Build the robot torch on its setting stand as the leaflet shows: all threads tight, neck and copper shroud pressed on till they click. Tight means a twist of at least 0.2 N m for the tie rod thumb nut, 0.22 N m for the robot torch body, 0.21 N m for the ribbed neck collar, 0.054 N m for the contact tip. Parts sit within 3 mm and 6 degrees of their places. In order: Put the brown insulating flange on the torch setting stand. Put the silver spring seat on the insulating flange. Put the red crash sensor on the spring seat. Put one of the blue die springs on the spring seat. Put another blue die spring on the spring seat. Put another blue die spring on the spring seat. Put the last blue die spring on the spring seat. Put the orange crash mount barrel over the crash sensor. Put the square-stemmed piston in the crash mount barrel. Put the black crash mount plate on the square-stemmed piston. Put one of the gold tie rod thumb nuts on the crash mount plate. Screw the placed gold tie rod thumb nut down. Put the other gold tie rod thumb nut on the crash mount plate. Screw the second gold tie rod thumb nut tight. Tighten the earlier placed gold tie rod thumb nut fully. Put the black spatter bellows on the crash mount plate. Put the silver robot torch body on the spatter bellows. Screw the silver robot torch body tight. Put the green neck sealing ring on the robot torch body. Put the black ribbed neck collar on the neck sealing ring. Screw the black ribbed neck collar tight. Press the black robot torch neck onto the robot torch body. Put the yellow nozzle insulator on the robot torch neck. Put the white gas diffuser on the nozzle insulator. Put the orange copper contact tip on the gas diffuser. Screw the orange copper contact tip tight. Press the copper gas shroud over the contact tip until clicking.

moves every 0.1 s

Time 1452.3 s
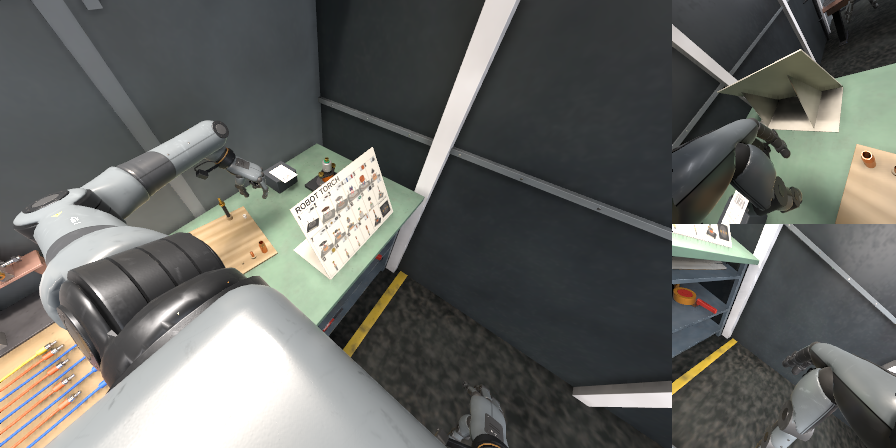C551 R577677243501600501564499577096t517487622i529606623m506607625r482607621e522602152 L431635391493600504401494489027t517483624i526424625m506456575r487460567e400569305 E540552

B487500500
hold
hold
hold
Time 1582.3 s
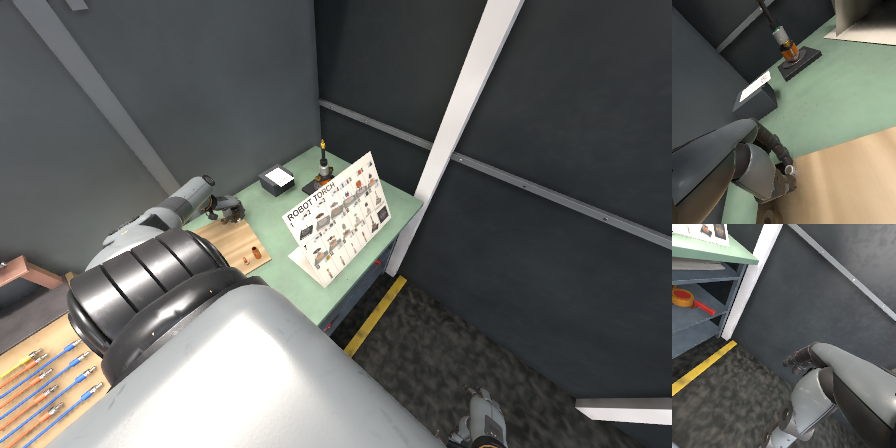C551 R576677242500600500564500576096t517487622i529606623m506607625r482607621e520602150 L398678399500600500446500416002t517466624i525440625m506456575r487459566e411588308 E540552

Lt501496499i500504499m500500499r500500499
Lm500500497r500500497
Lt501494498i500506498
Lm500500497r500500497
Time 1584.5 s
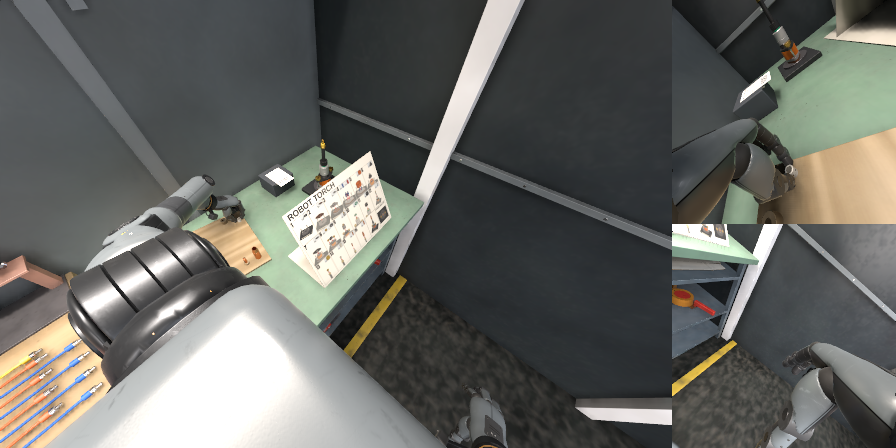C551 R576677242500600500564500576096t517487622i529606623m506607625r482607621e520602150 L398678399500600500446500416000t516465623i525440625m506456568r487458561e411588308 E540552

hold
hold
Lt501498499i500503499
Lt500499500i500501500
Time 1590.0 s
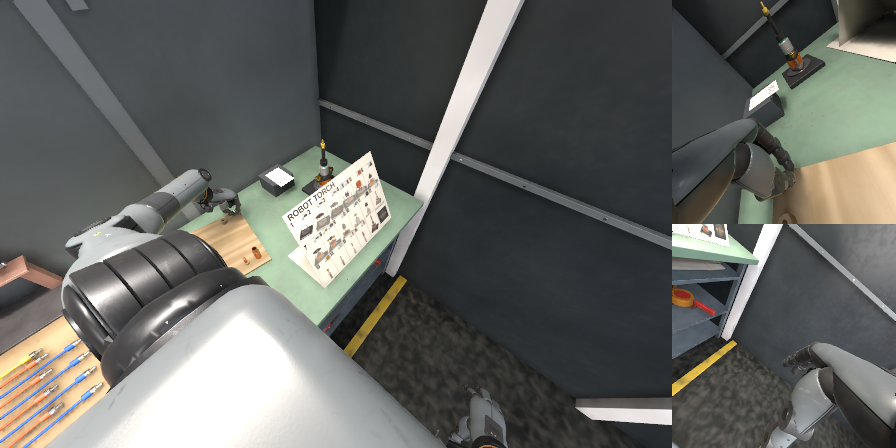C551 R576677242500600500564500576096t517487622i529606623m506607625r482607621e520602150 L399669399500600500446500416000t517461623i524447624m506456569r487459561e403583302 E540552

Lt500498501i500502501
Lt500497501
Lt500499500i500502500
L497498504501496502500t500502500i500498500
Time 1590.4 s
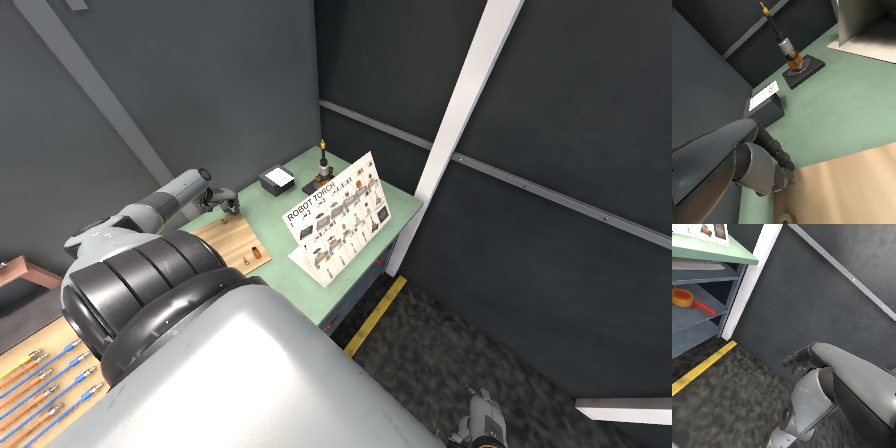C551 R576677242500600500564500576096t517487622i529606623m506607625r482607621e520602150 L399668399500600500446500416000t517461624i524448625m506456575r487460566e403582302 E540552

L493495509502490504500t500510500i501490501
L490493512503487504500t500516500i502483500
L490493512503486504500t500515499i502484499
L491494513504486505500i501490499
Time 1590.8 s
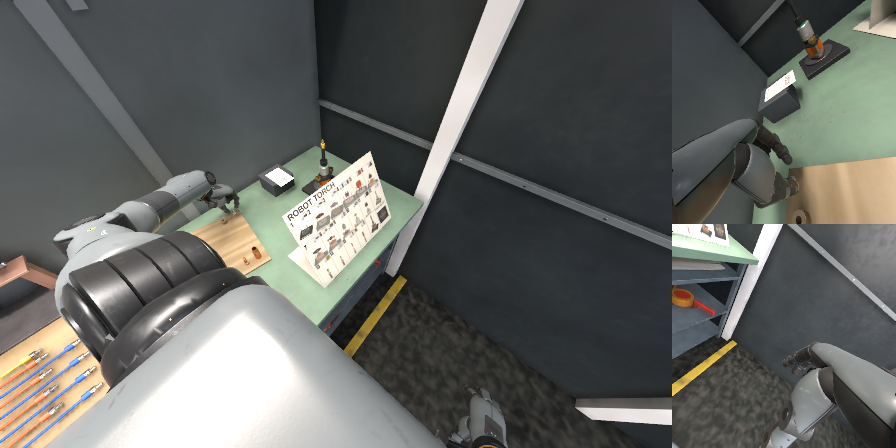C551 R576677242500600500564500576096t517487622i529606623m506607625r482607621e520602150 L395666403494600503462500408013t517474624i525433625m506456575r487460566e402579302 E540552

L491495513504486505500t500504500
L491496512503487505500
L491496512503487505500
L490497513504486505500
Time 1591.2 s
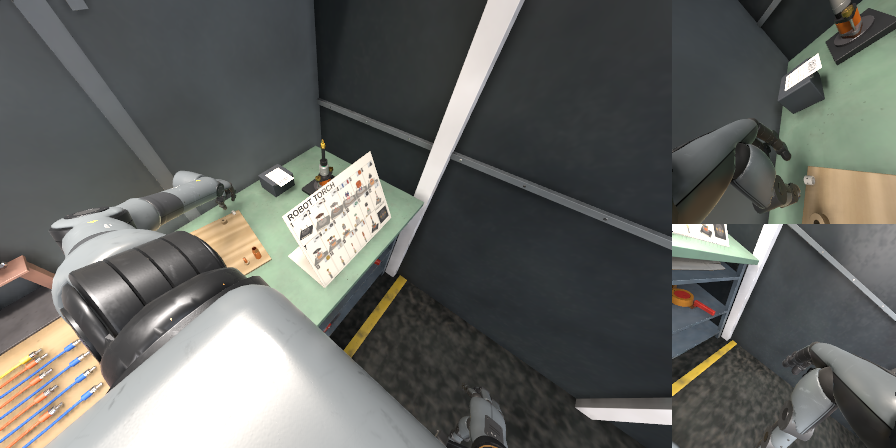C551 R576677242500600500564500576096t517487622i529606623m506607625r482607621e520602150 L390664409486599505481502402019t517479624i526429625m506456575r487460566e402577303 E540552

L491498513504486504500
L494499509503490503500
hold
hold
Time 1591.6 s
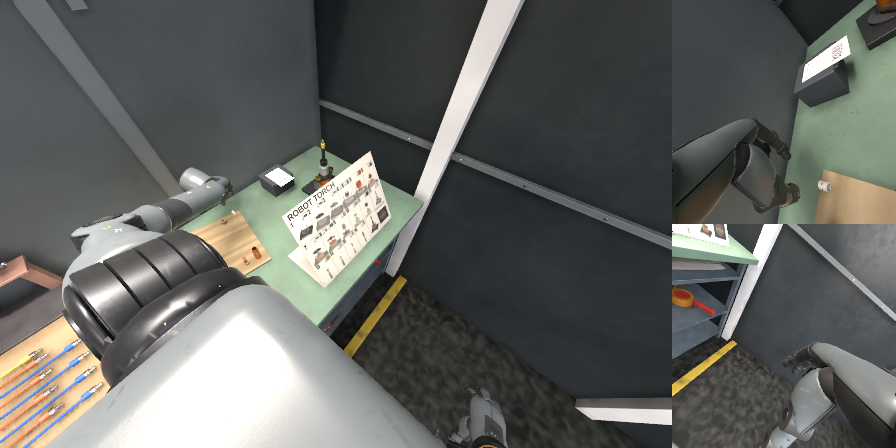C551 R576677242500600500564500576096t517487622i529606623m506607625r482607621e520602150 L387663413481598506495505400019t517479624i526429625m506456575r487460566e404582304 E540552

hold
hold
L500500500
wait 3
R500501500 L500499500
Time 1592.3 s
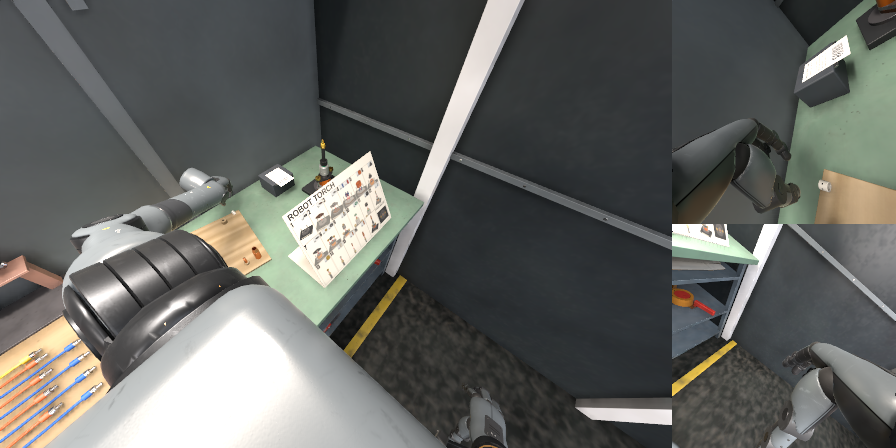C551 R576677242500600500564500576096t517487622i529606623m506607625r482607621e520602150 L387663413480598507495506400019t517479624i526429625m506456575r487460566e404583304 E540552

R500504500e500504500 Le497499500
R500506500e500507500 Le496500499
R500508500e500509500 Le495503498
R500510500e500511500 Le495504497
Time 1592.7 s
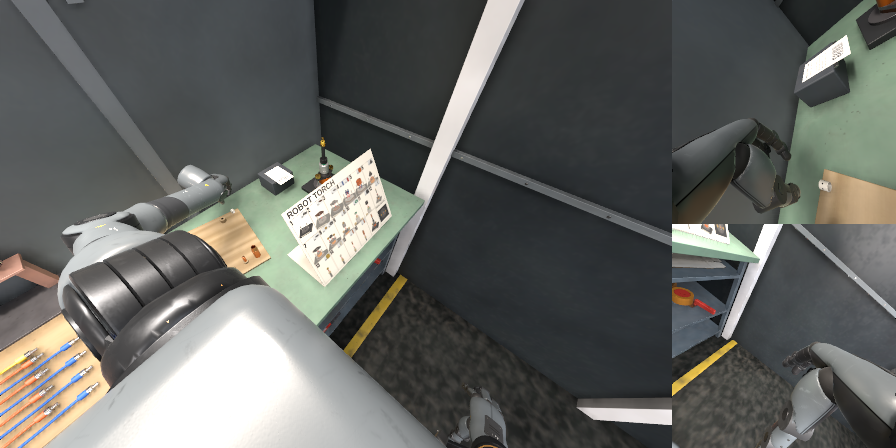C551 R576677242500600500564500576096t517487622i529606623m506607625r482607621e520601150 L387660413480598507495506400019t517479624i526429625m506456575r487460566e403580303 E540552

R500513500e500513500 L500499500e494504497
R500514500e500514500 Le494504497
R500516500e500516500 Le493505497
R500518500e500518500 Le493506497
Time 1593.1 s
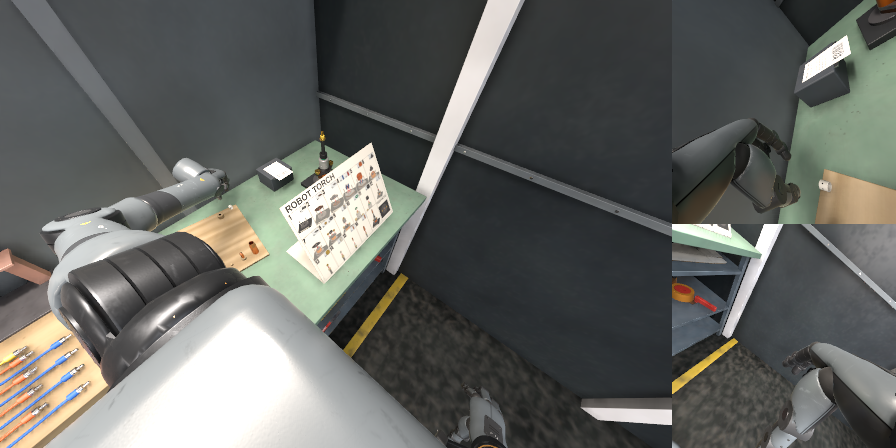C551 R576678242500600500564500576096t517487622i529606623m506607625r482607621e520601150 L387653413480598507495506400019t517479624i526429625m506456575r487460566e400575302 E540552

R500519500e500519500 Le493506497
R500519500e500520500 Le494506497
R501520500e500520500 L500499500e494506497
R501521500e500520500 Le494506497
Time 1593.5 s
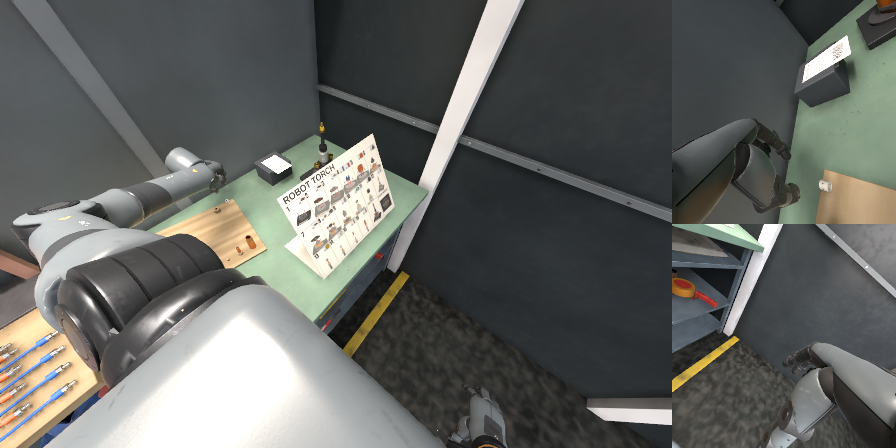C551 R576678242500600500564500576096t517487622i529606623m506607625r482607621e520601150 L387645413480598507495506400019t517479624i526429625m506456575r487460566e397570301 E540552

R500522500e500520500 Le495507498
R500522500e500520500 Le495507498
R500522500e499520501 Le496507498
R500521500e499520501 L501500500e496507498
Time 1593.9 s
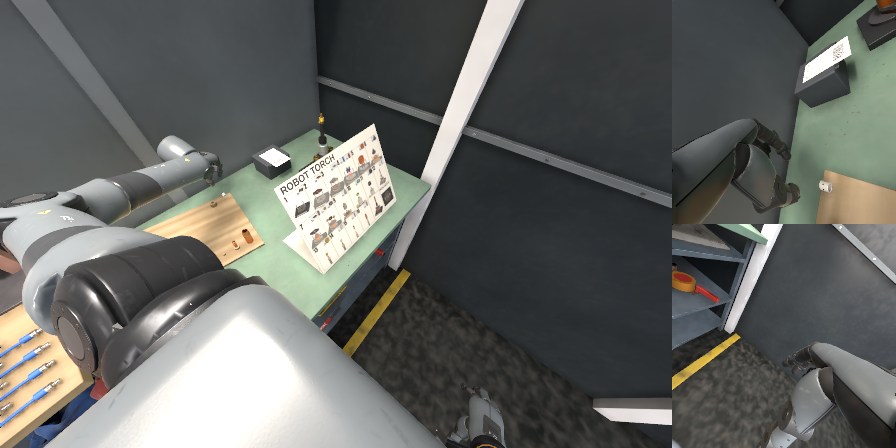C551 R576679242500600500564500576096t517487622i529606623m506607625r482607621e520601151 L387636413480598507495506400019t517479624i526429625m506456575r487460566e395564299 E540552

R500521500e500520500 Le497508498
R500520500e500520500 Le497509498
R500518500e500519499 Le497509498
R500517499e500519499 Le497510498
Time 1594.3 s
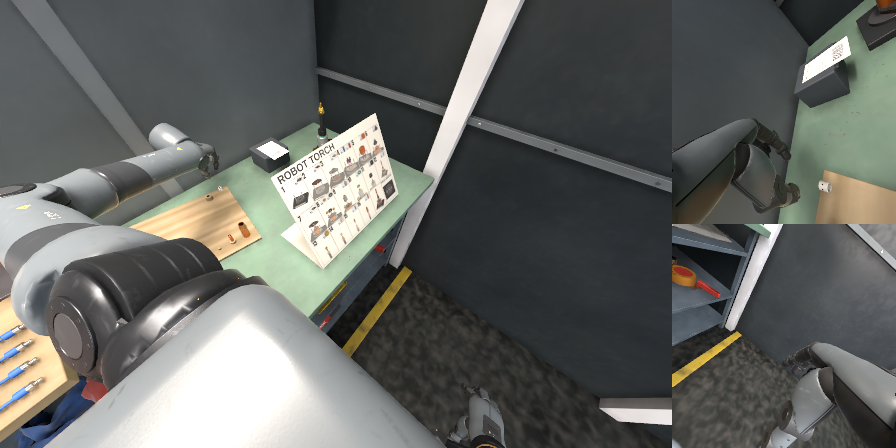C551 R576679242500600500564500576096t517487622i529606623m506607625r482607621e520601151 L387627413481598507495506400019t517479624i526429625m506456575r487460566e394559298 E540552

R500516499e500519498 Le498511498
R500513500e500517498 L500500500e498510498
R500511500e500513499 Le499508499
R500510500e500510500 Le499506499
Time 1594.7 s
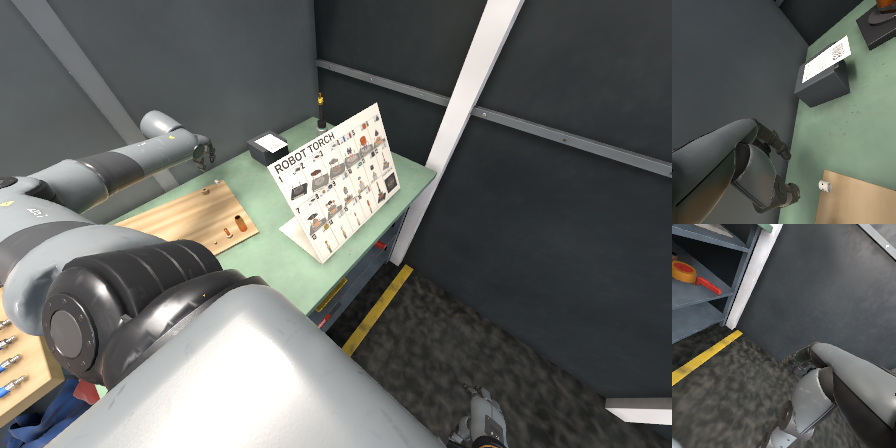C551 R576677242500600500564500576096t517487622i529606623m506607625r482607621e520601150 L387620413480598507495506400019t517479624i526429625m506456575r487460566e393556297 E540552

R500508500e500507500
R500505500e500505500 L500501500
R500503500
hold
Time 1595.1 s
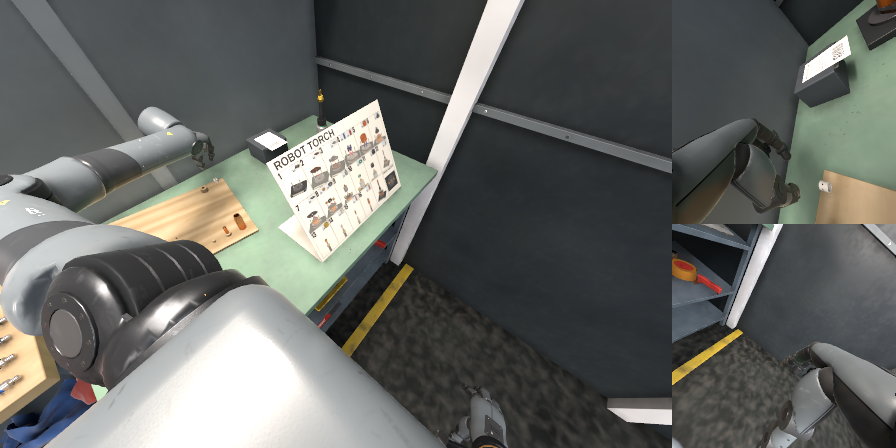C551 R576677242500600500564500576096t517487622i529606623m506607625r482607621e520602150 L387618413480598507495506400019t517479624i526429625m506456575r487460566e393556297 E540552

hold
hold
L500507498498506496500t500495500i500505500
L500513497495512492500t501494499i500504499m500500499r500500499
L500514497495514490500t500496500i500501500m500499500r500500501
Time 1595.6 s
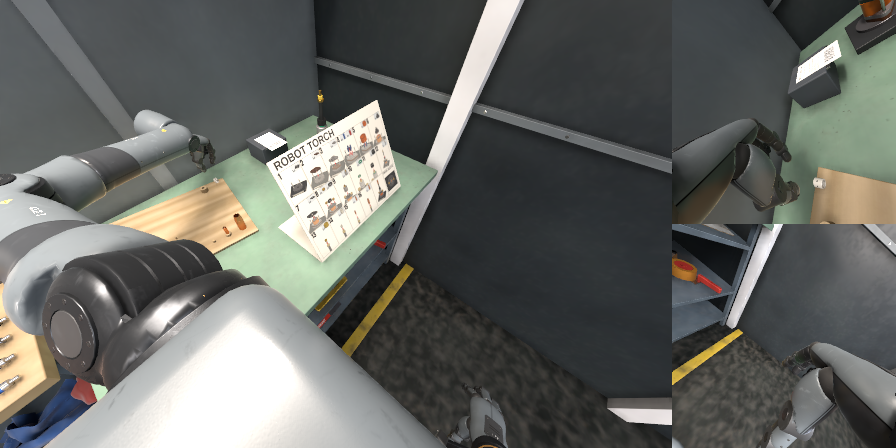C551 R576677242500600500564500576096t517487622i529606623m506607625r482607621e520602150 L387621412487599504486503401014t517475624i525432625m506456575r487460566e393556299 E540552

L501512497495514490500t500498500i500501500m500499500r500500501
L501512496494514490500t500496499i500504499m500500498r500500498
L502511497494515490500t499500500i500499500m500501500r500500499
L502509497495515490500t500496499i500503499m500501499r500500499
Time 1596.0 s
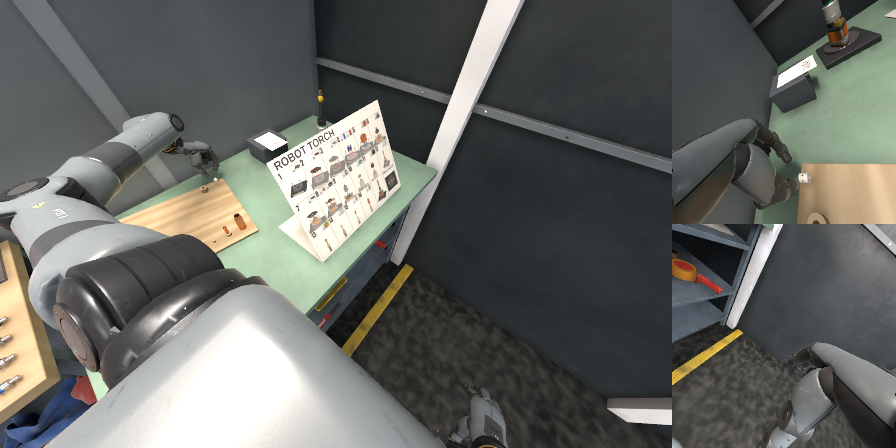C551 R576677242500600500564500576096t517487622i529606623m506607625r482607621e520602150 L389627411502600498465499406010t517472623i525434624m506456573r487460565e398563305 E540552

L501508497495514490500t500502501i500499501m500500501r500500501
L500506498496511492500t500499500i500501500
L502504498497508495500t500498500i500502500m500500498r500500498
L502502498498505497500t500502500i500500501m500500501r500500501
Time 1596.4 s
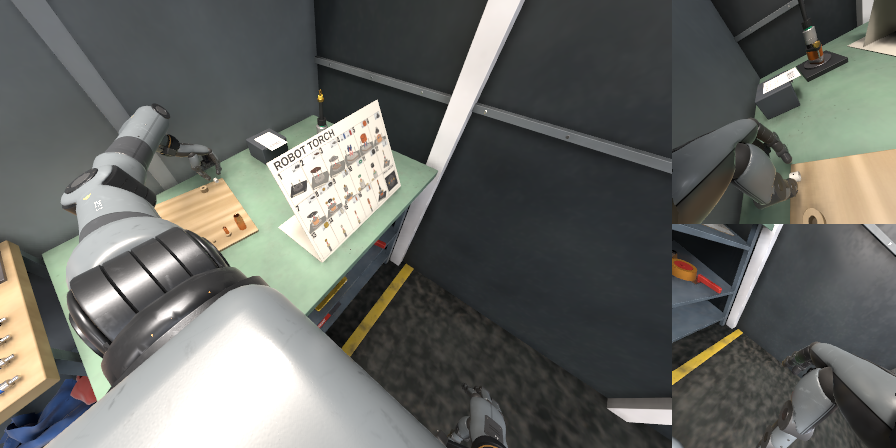C551 R576677242500600500564500576096t517487622i529606623m506607625r482607621e520602150 L390629409514599491449499414009t517471623i525435624m506456574r487460566e407567317 E540552

hold
Li500499500
Lt500501500
hold
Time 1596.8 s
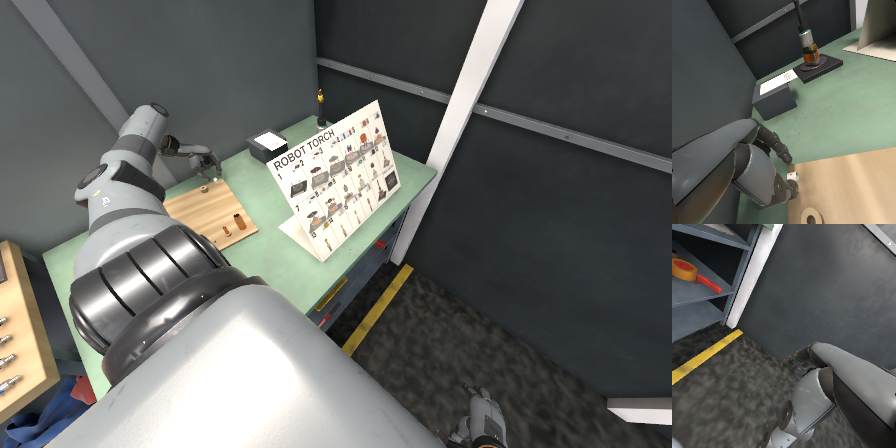C551 R576677242500600500564500576096t517487622i529606623m506607625r482607621e520602150 L390629409515598490448499415012t517474624i525434625m506456575r487460567e409567319 E540552

hold
hold
L499503500t500499500
L499507501
L499508501
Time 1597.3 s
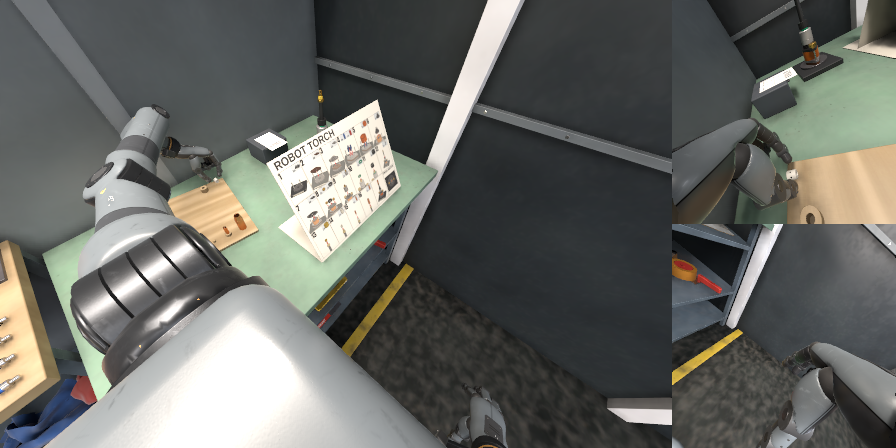C551 R576677242500600500564500576096t517487622i529606623m506607625r482607621e520602150 L390631409515598490448499415011t517473624i525434625m506456575r487460567e411567321 E540552

L499506501
L499504500
L500503500
hold
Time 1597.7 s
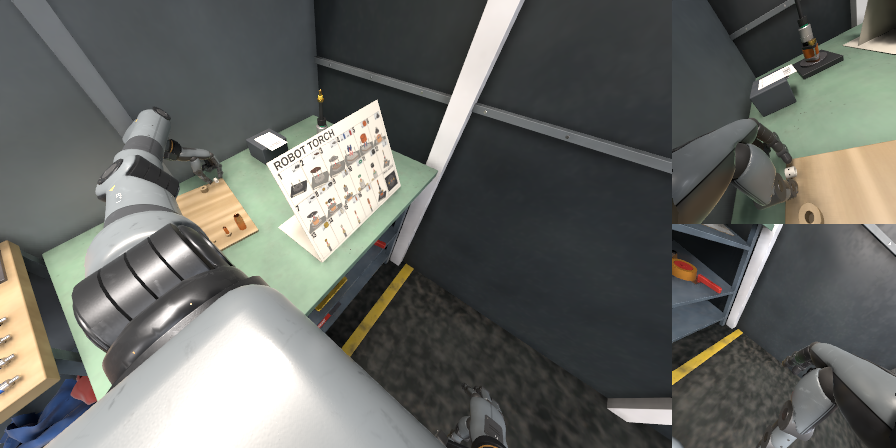C551 R576677242500600500564500576096t517487622i529606623m506607625r482607621e520602150 L389633410515598490448499415011t517473624i525434625m506456575r487460567e414567323 E540552

hold
hold
hold
L500501500
L500502500
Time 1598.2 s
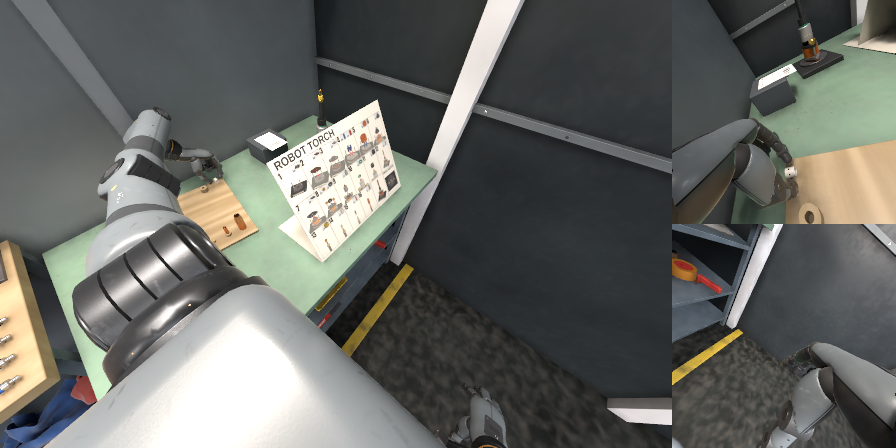C551 R576677242500600500564500576096t517487622i529606623m506607625r482607621e520602150 L389633410515598490448499415011t517473624i525434625m506456575r487460567e414567324 E540552

L500503500
L500502500
L500502499
L500500500
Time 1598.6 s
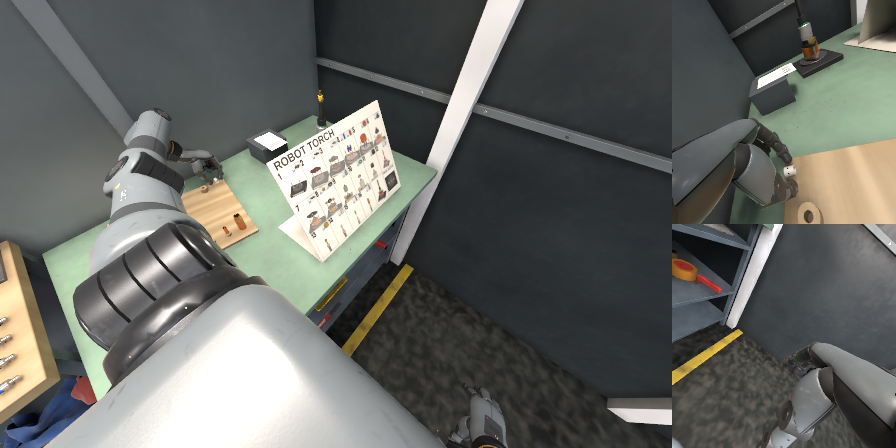C551 R576678242500600500564500576096t517487622i529606623m506607625r482607621e520602150 L389634410514598490448499415010t517472623i525434625m506456575r487460567e416567325 E540552

Lt500501500e497501496
hold
hold
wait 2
Lt500498500i500502500
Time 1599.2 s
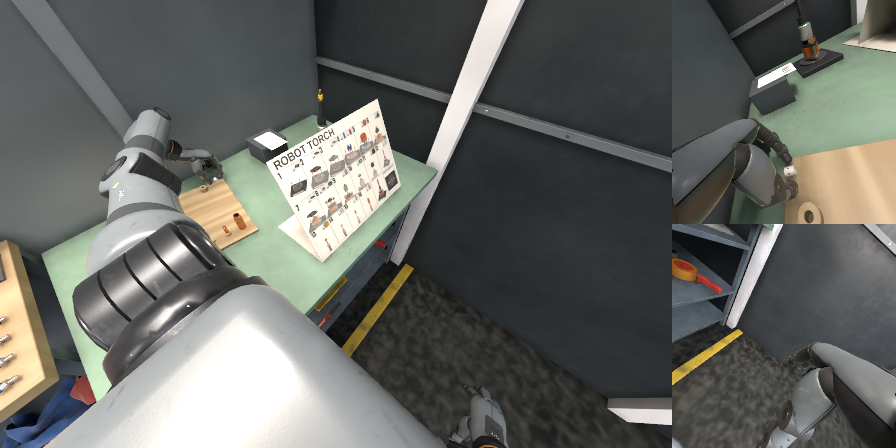C551 R576677242500600500564500576096t517487622i529606623m506607625r482607621e520602150 L389634410514598490448499415011t517473623i525434625m506456575r487460567e415567324 E540552

Lt500496500i500504500
Lt500496500
Lt500496500i500504500
Lt500496500i500504500
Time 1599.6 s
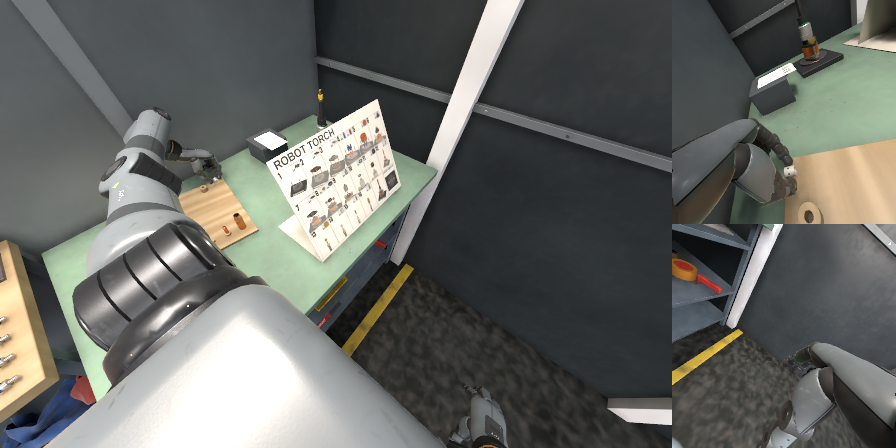C551 R576677242500600500564500576096t517487622i529606623m506607625r482607621e520602150 L389634410514598490448499415005t517469623i525439625m506456575r487460567e415567324 E540552

Lt500496500i500504500
Lt500496500i500504500
Lt500499500i500501500
L500500500t500498499i500502499m500500498r500500498
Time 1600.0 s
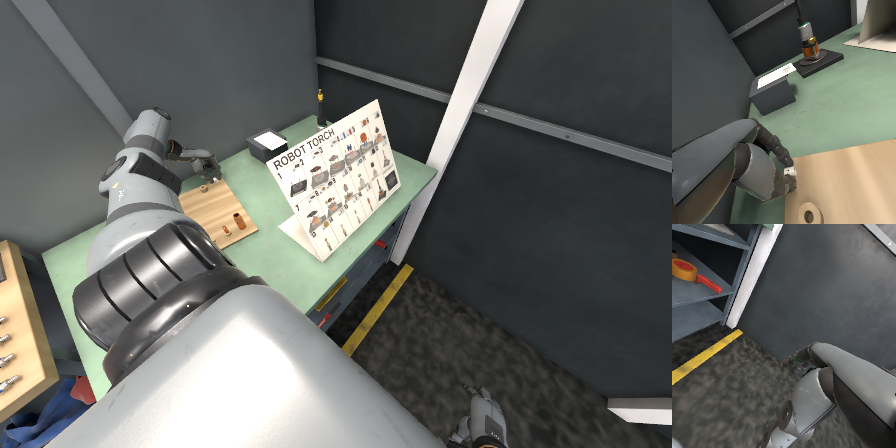C551 R576677242500600500564500576096t517487622i529606623m506607625r482607621e520602150 L389633410514598490448499415002t517467624i525441625m506456575r487460567e415567324 E540552

Lm500500497
Lt501496499i500504499r500500497
Lm500500498
hold
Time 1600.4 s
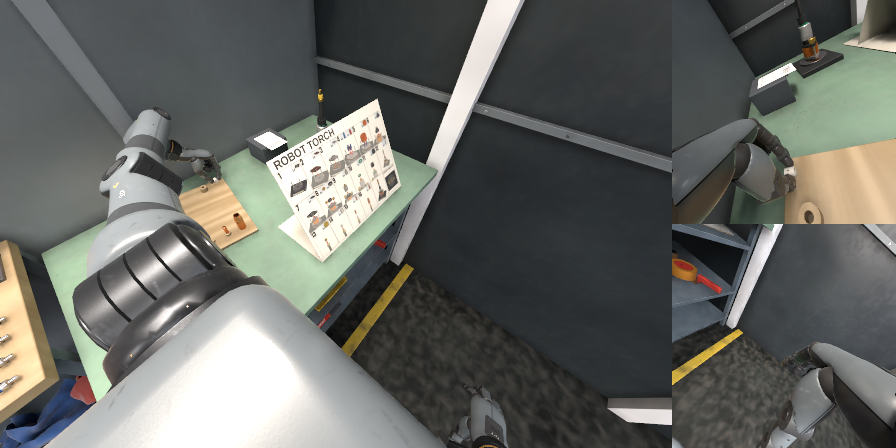C551 R576677242500600500564500576096t517487622i529606623m506607625r482607621e520602150 L389634410515598490448499415001t517466623i525442625m506456572r487460564e415567324 E540552

L500500500500500501500
L500499500503500503500
L501499499506500505500e469510464
L502499497507500507500
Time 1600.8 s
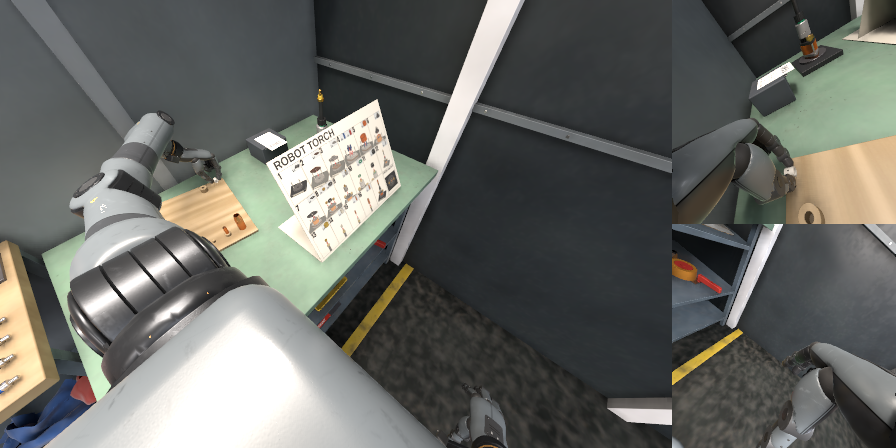C551 R576677242500600500564500577096t517487622i529606623m506607625r482607621e521602150 L389634410509599495448500415001t517466623i525442625m506456571r487460564e408570316 E540552

L502498497510500509500
L504498497512500511500
L504498497513500512500
L504498498513500511500
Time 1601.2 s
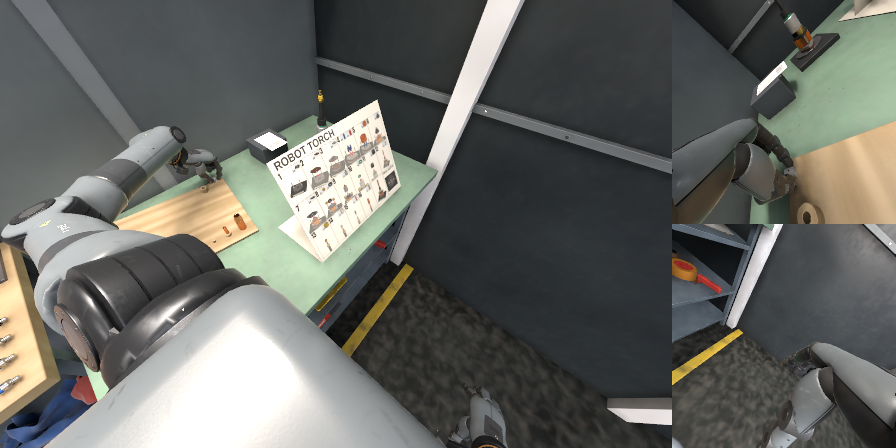C551 R576678242500600500564500576096t517487622i529606623m506607625r482607621e520602150 L390633409492599513448506415001t517466623i524442625m506456571r487460564e397569300 E540552

L504500497513500511500
L504500498513501512500
L504501497513501512500
L504501497513500512500
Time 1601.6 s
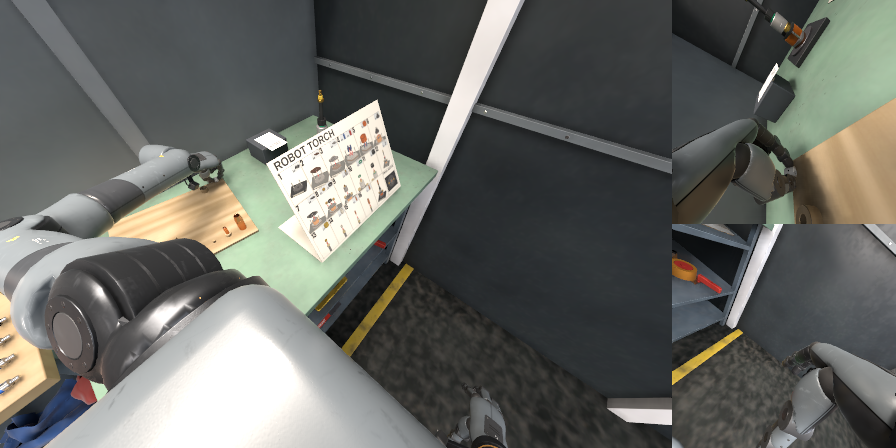C551 R576678242500600500564500576096t517487622i529606623m506607625r482607621e520602150 L391633408475591531446513417001t517466623i524442625m506456571r487460564e392568290 E540552

L504501497512500511500
L504502498512501511500
L504503498513500512500
L503503498513500512500
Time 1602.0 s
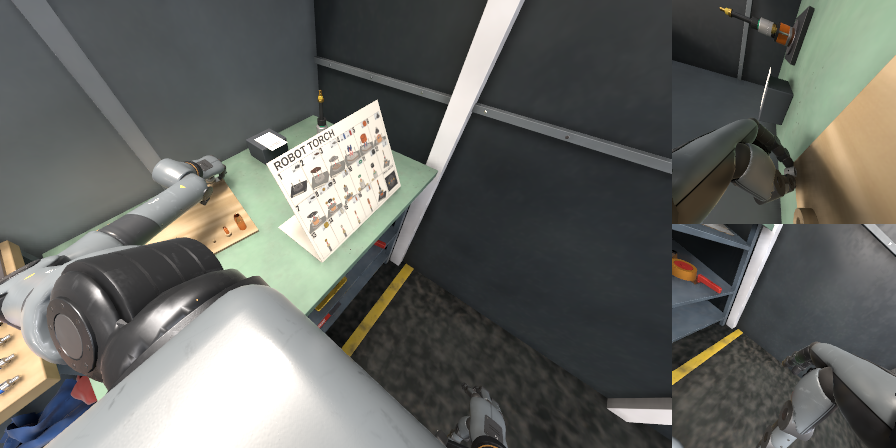C551 R576678242500600500564500576096t517487622i529606623m506607625r482607621e520602150 L392633408460578548442519421001t517466623i524442625m506456571r487460564e394581280 E540552

L503503498512500511500
L502503498510500510500
L502503499508500507500
L501502500505500505500
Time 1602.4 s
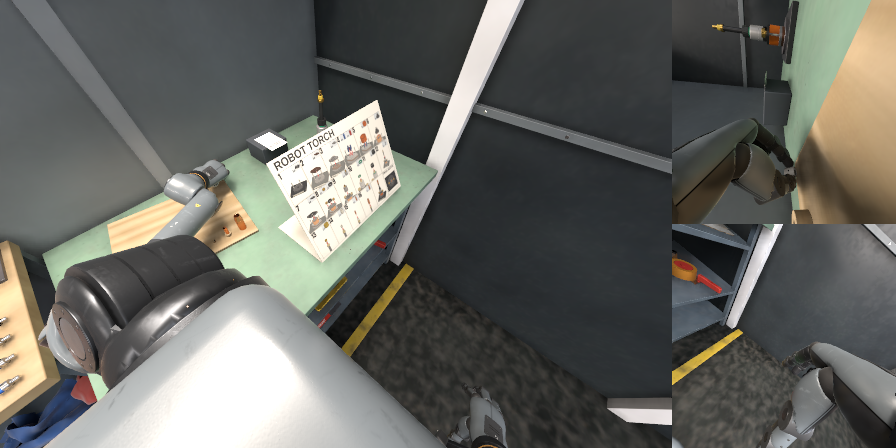C551 R576678242500600500564500576096t517487622i529606623m506607625r482607621e520602150 L393633408451565558440523424001t517466623i524442625m506456571r487460564e402596275 E540552

hold
hold
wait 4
L500501500
hold
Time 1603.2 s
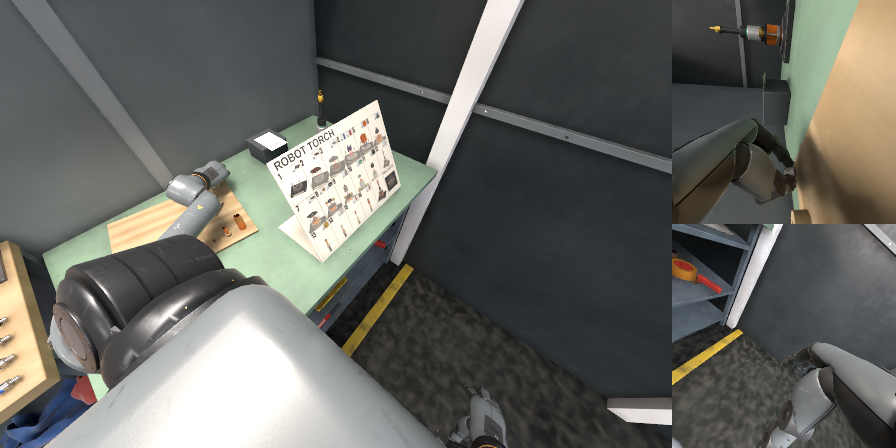C551 R576678242500600500564500576096t517487622i529606623m506607625r482607621e520602150 L393633408450564558439522424001t517466623i524442625m506456571r487460564e404598274 E540552

hold
hold
L500501500
hold
